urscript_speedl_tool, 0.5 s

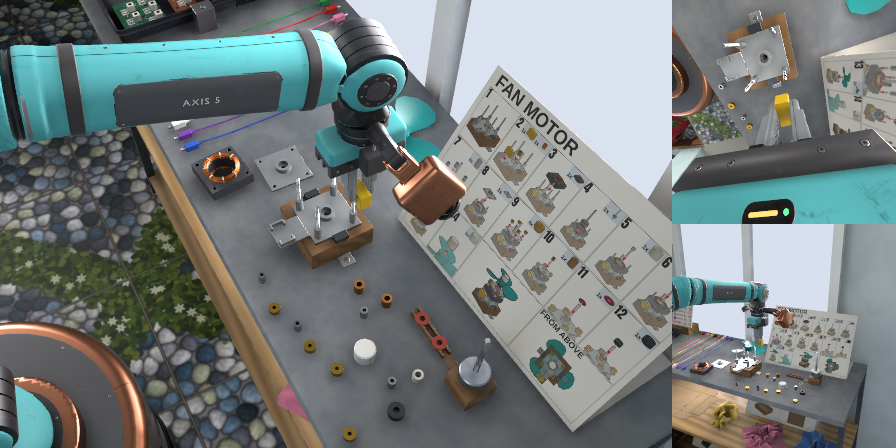R 33 761 610, 0 100 -1, 89 0 45, 17. Camera 926, 0 81 58, 100 0 0

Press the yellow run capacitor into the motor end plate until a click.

speedl(in_tool([0.080, -0.140, 0.056, 0.00, 0.01, -0.06]), a=5)
rq_move(255)
